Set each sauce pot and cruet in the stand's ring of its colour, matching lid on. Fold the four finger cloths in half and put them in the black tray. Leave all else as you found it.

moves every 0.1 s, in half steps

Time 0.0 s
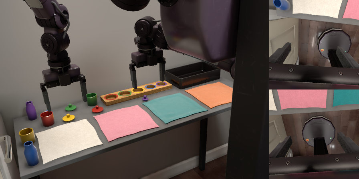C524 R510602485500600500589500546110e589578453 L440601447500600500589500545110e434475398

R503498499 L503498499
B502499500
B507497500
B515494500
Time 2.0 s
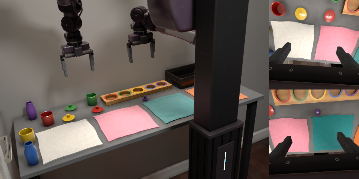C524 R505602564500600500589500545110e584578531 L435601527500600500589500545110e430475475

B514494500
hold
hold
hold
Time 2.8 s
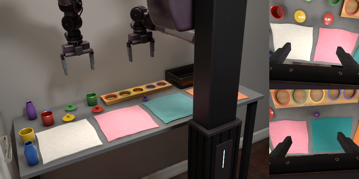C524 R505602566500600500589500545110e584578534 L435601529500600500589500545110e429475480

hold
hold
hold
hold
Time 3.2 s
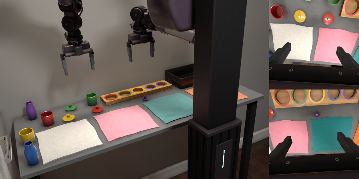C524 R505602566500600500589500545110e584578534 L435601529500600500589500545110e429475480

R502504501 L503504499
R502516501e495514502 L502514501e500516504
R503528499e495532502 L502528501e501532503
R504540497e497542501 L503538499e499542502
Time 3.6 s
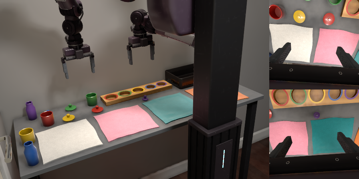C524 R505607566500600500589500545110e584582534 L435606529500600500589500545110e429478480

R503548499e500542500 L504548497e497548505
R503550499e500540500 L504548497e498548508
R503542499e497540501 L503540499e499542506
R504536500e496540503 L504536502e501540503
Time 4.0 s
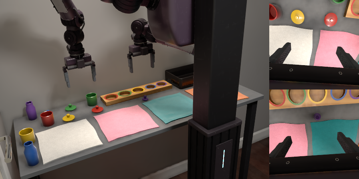C524 R505617566500600500589500545110e584591534 L435616529500600500589500545110e429488481

R504540500e497540501 L504540500e499544502
R503540499e497540501 L504538497e499542502
R504540497e497540501 L501538498e501540503
R503538499e495540502 L503538499e501540503
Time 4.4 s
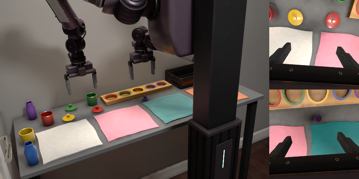C524 R505627566500600500589500545110e585600534 L435625529500600500589500545110e429497481

R503538499e495540502 L503540499e500542504
R503536499e495540502 L503536499e499542502
R503530499e494540504 L503528499e502536496
R503518499e492528503 L503516499e502524496
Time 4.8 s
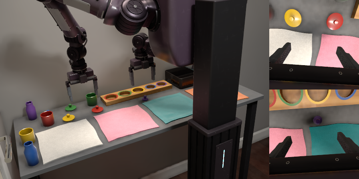C524 R505634566500600500589500545110e584609534 L435633529500600500589500545110e429506480

hold
hold
hold
R503500499
hold
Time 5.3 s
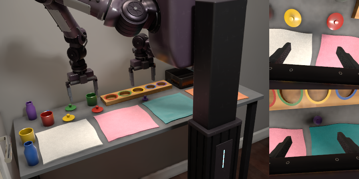C524 R505634566500600500589500545110e584611534 L435633529500600500589500545110e429507480

hold
Re502500521
Re507498535
Re506496537
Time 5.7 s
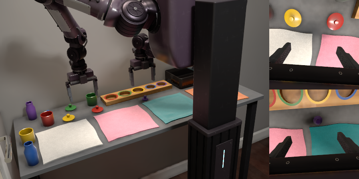C524 R505634566500600500589500545110e585611538 L435633529500600500589500545110e429507480

Re502494535
Re501494534
Re499494529
hold
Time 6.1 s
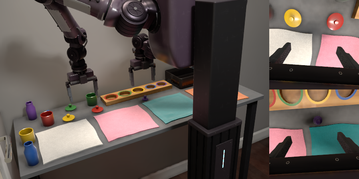C524 R505634566500600500589500545110e586610545 L435633529500600500589500545110e429507480

hold
hold
Le494516490
Le485538472
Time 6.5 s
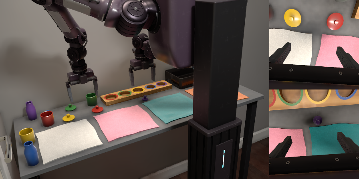C524 R505634566500600500589500545110e586610546 L435633529500600500589500545110e429508479

L503498499e482550461
Le484554465
Le488554471
Le491546473
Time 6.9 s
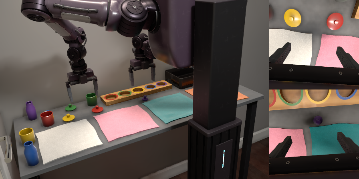C524 R505634566500600500589500545110e586609546 L435633529500600500589500545110e425520470

Le494544477
Le496540482
Le497534485
Le497530487
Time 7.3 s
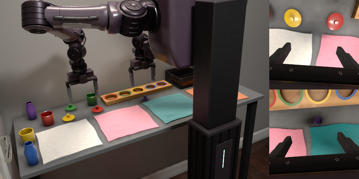C524 R505634566500600500589500545110e586610546 L435633529500600500589500545110e424529465

hold
hold
L503498499
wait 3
R504500505502500501500
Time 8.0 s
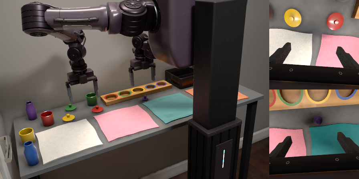C524 R505634566500600500589500545110e586609546 L435633529500600500589500545110e424531464

R509504518506502501500
R514508530513502502500
R517508540517502502500
R523510552521504502500e528500519
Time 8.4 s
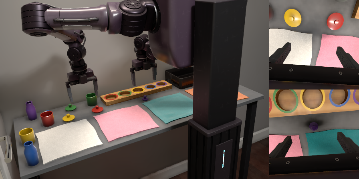C524 R507636573500600508590497544110e590609549 L435633529500600500589500545110e424531464

R526510563525504504500e536498518
R530508569527504505500e544494523
R532504577530502507500e551490528
R533502580531500509500e556488531
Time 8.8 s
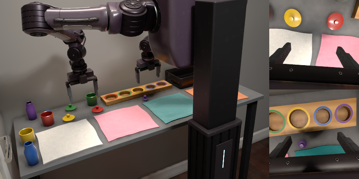C524 R512638586497597526591491541110e600608554 L435633529500600500589500545110e424531464

R535496581533498510500e562482532
R538490580533496510500e569476533
R538486576532492512500e572470535
R539484569529488513500
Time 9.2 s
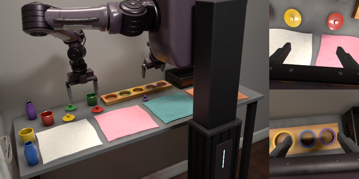C524 R521636606488585551591488541110e616603561 L435633529500600500589500545110e424531464

R539480560527486514500
R538478549522482514500e578448529
R540480536516480513500e577442526
R543484522511478510500e573436520
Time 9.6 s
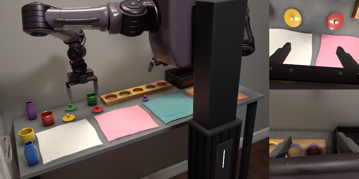C524 R528633617475574562587489549110e633591568 L435633529500600500589500545110e424531464

R546490508504476506500e570432516
R552494495498476504500e566426511
R559498485493476501500e562420507
R566504473486478497500e556416504
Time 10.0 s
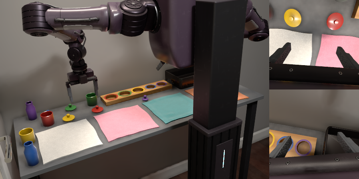C524 R540631617459572556575492565110e649574571 L435633529500600500589500545110e424531464

R574506466481482493500e549416501
R582508459477486488500e544416498
R589508454473490486500
R594504452472494484500
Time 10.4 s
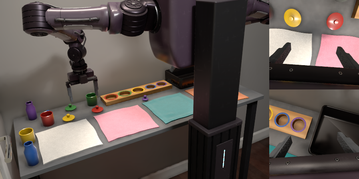C524 R558632609460584538567499574110e659554570 L435633529500600500589500545110e424531464

R595502450472498481500
R596500448472500479500
R595494450472504479500
R590490452474508480500
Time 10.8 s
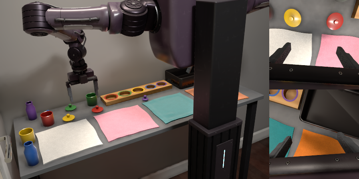C524 R579632597473595518568505574110e664536566 L435633529500600500589500545110e424531464

R582488454477508479500
R573486459481508481500
R565484466484510483500
R554486469485508486500
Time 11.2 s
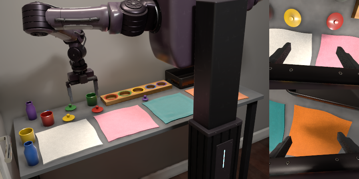C524 R595629588488599505573506568110e665524562 L435633529500600500589500545110e424531464

R542488475488506489500
R532490481491506491500
R520492488
R508496493499502497500
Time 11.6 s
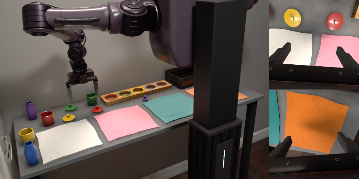C524 R603627584495600498576505564110e664519560 L435633529500600500589500545110e424531464

hold
hold
hold
L499498497
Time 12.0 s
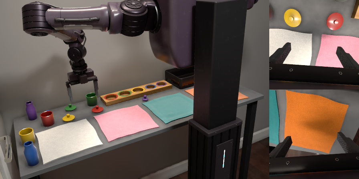C524 R603627584495600498577505564110e664519560 L435633529500600500589500545110e424531464

L496498495
L491498495501498503500
L486496493502496505500
L478494491502494505500
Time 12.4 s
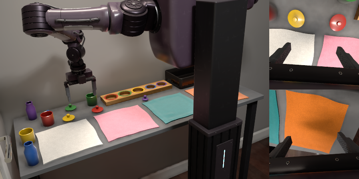C524 R603627584495600498577505564110e664520560 L433633528498600500588502547110e425532462

L474494489502492505500
L471494487502492505500e504500484
L468496484504490506500e506496483
L466496483504490506500e506500479
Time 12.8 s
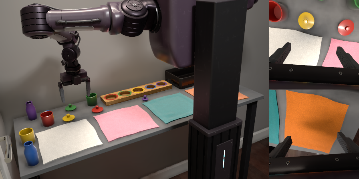C524 R603627584495600498577505564110e664520560 L427632526494600502585504552110e426532458

L468496484504490506500e507508477
L469498482505488507500e510512476
L472500484505488507500e510514476
L475504487504490505500e506516479
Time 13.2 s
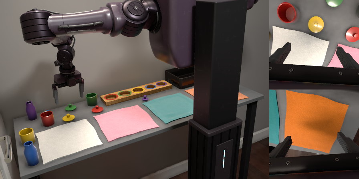C524 R603627584495600498577505564110e664520560 L420632523489599505580506559110e428535451

L480508490505490503500e507520481
L486510493505490503500e508524480
L494512499507492504500e506520488
L501514507508494502500e500502500
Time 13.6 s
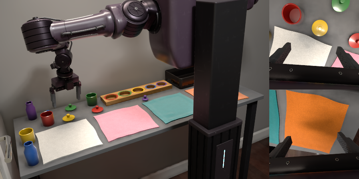C524 R603627584495600498577505564110e664520560 L416635522487599509575504566110e430541447

Re502502501 L506516514507494499500e507546495
L510518523507496499500
L523522543510500498500e507576504
L533524553510504498500e503568520
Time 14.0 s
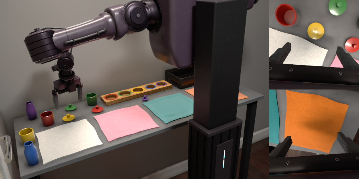C524 R603627584495600498577505564110e665520560 L418639527487598513574501568110e431549446

L535518559509508500500e501560528
R502500501 L533512555507508499500e499544529
L531508554507508499500e498536530
L530502556508510502500e499534533
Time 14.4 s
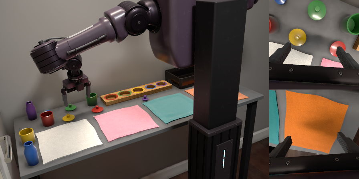C524 R603627584495600498577505564110e665520560 L425641540488597520578497563110e431559452

L533500555507510504500e498530535
L531496554507510504500e497524541
L528494555505512503500e496520543
L525492551504512505500e495514540
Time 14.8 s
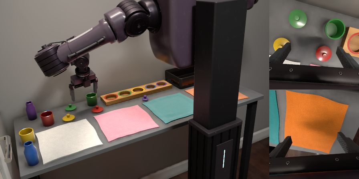C524 R603627584495600498577505564110e665520560 L431641551488596524582496556110e430565461

L524490546504512505500e496510538
L524488541504512505500e496508534
L520488535504510505500e498506530
L517490529504508505500e498502526
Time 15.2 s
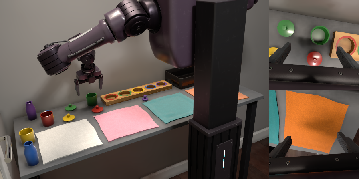C524 R603627584495600498577505564110e665520560 L435639560486595528587498549110e429566468

L512490524502506505500e498504526
L509492518503504504500e499502520
L505494512501504503500e498500513
L504496505
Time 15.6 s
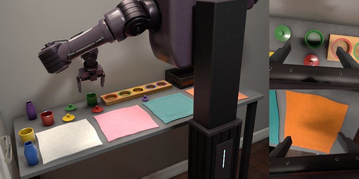C524 R603627584495600498577505564110e665520560 L437637565484594530589500545110e429566472

hold
hold
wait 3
L500498496
hold
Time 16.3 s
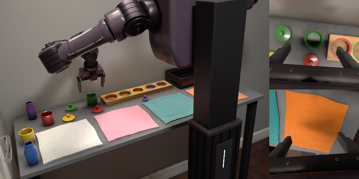C524 R603627584495600498577505564110e665520560 L438637565484594530589500545110e429566473

hold
L501500498502500501468
L500504500
L499510502
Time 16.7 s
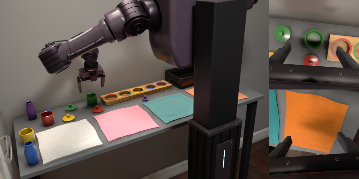C524 R603627584495600498577505564110e665520560 L437638565484594530589500545109e429566472

L497520505
L494532508
L492540512
L494544512
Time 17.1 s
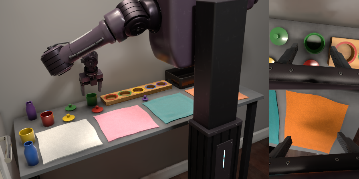C524 R603627584495600498577505564110e665520560 L436646568484594530589500545078e430569474

L494542512
L495536511503500499500
L496524507
L497514501
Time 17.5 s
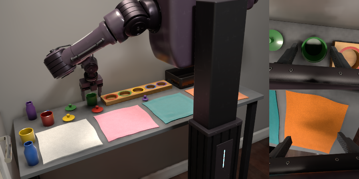C524 R603627584495600498577505564110e665520560 L435653570485594531589500545078e432572475

L500506500
hold
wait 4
L501496498
hold
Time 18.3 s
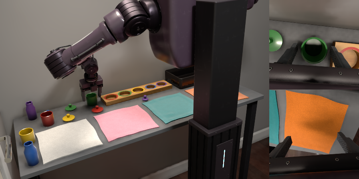C524 R603627584495600498577505564110e665520560 L435653570485594531589500545078e432573475

L500498500
hold
hold
L501498498500500500496
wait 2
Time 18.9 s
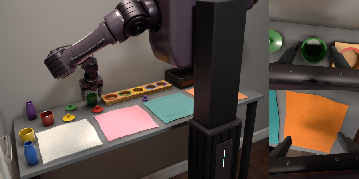C524 R603627584495600498577505564110e665520560 L435653570485594531589500545078e432573476

hold
hold
L501500498500500500496
hold
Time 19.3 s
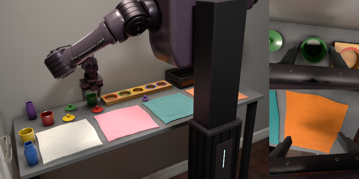C524 R603627584495600498577505564110e665520560 L435653571485594531589500545070e432573476

L499498497500500500496
L499498497
L501498498500500500496
hold
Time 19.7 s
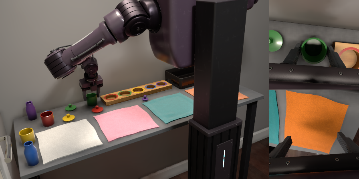C524 R603627584495600498577505564110e665520560 L435653570485594531589500545062e432573476

L501500498500500500496
hold
L501500498500500500496
L501498498
L501498498500500500496
hold
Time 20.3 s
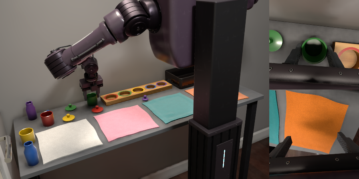C524 R603627584495600498577505564110e665520560 L435653570485594531589500545057e432573476

hold
L501492498
L501482498
L503468499
L511458501
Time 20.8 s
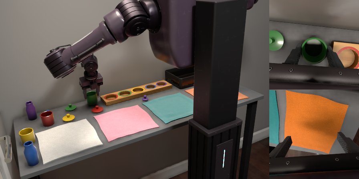C524 R603627584495600498577505564110e665520560 L435650571485594531589500545057e431572476

L524458506500502500500
L537462512
L550474517500504500500
L558486518500506500500
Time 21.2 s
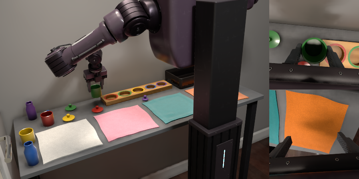C524 R603627584495600498577505564110e665520560 L443642573485594531590500544057e432573480

L559494517500506500500
L559494517500506500500
L561494518500506500500
L561498518500506500500e513512540
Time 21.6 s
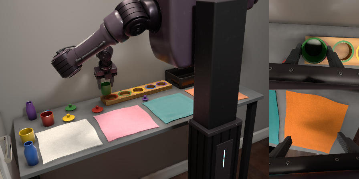C524 R603627584495600498577505564110e665520560 L456641578487594532592500539057e435577488

L558500518500506500500
L558498518502506501500e514506543
L559500517500506500500e511498544
L556502518500506500500e510494546
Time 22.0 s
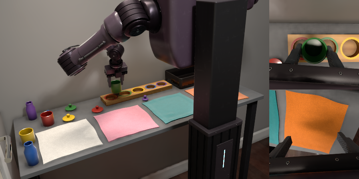C524 R603627584495600498577505564110e664520560 L468641582488594532593500536057e438578497

L551508515e510492541
L540512509501504498500e512500529
L524512506e511506514
L513510502e507506508
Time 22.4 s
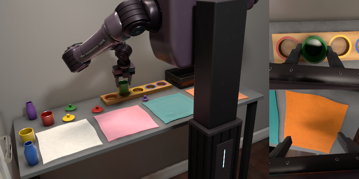C524 R603627584495600498577505564110e664520560 L478644585489594533595500533057e440578503

L505504498
hold
hold
hold
L499500497
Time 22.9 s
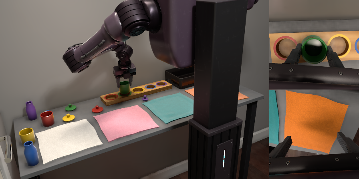C524 R603627584495600498577505564110e665520560 L479645585489594533595499532057e440578503

L499504497
L497506496
L497508496
L499508497
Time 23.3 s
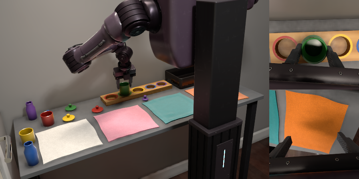C524 R603627584495600498577505564110e665520560 L479647585489594533595499532057e440578503

L499508497
L499508497
L499510497
L499510497
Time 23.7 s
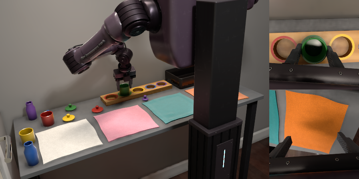C524 R603627584495600498577505564110e665520560 L479649585489594533595499532057e441579502

L499508497
L499508497
L499508497
L501508498
